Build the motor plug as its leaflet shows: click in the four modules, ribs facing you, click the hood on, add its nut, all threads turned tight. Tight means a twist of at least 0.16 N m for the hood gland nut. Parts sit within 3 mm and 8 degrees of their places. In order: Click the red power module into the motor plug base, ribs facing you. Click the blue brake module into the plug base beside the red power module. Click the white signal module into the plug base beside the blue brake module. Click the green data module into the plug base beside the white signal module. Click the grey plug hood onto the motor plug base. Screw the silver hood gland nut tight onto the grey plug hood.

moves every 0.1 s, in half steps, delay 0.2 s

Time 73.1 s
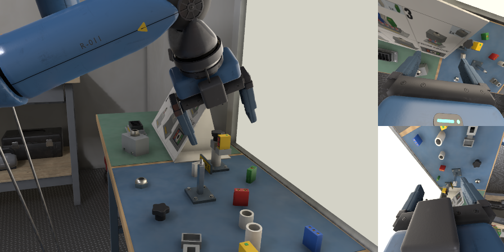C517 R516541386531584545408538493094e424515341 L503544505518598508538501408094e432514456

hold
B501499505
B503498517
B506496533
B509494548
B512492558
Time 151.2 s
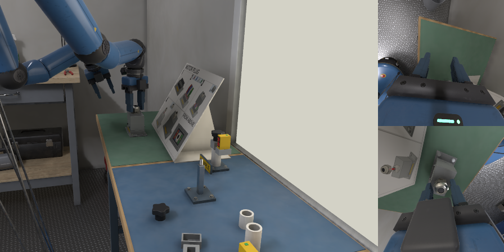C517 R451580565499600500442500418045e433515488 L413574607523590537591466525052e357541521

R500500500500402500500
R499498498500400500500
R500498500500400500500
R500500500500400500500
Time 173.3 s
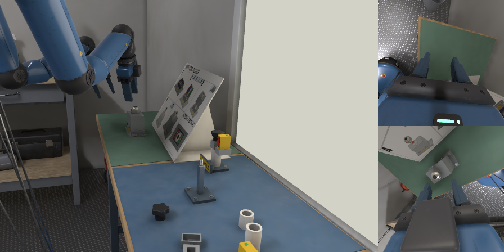C517 R449563555507594532484533407052e427534463 L413574607523590536591466525052e358541521

R495492480506500499500
R498496492
hold
R499500498
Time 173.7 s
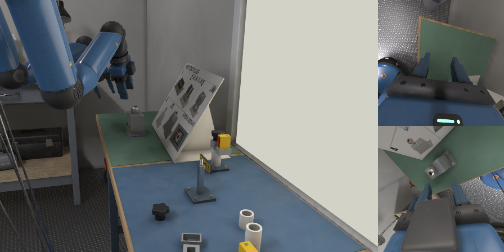C517 R447559547510590543485544411052e424539451 L413574607523590537591466525052e357541521

hold
hold
R500500500
hold
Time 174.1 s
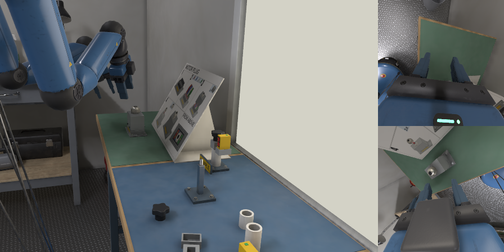C517 R447559546510590543485544411052e424539451 L413574607523590537591466525052e357541521

hold
hold
hold
hold
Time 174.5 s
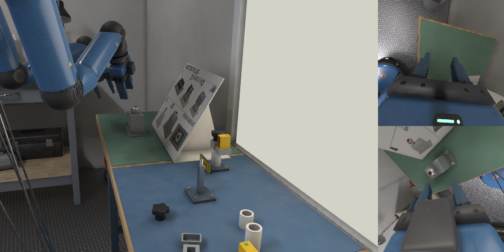C517 R447559547510590542485544411052e424539451 L413574607523590537591466525052e357541521

done
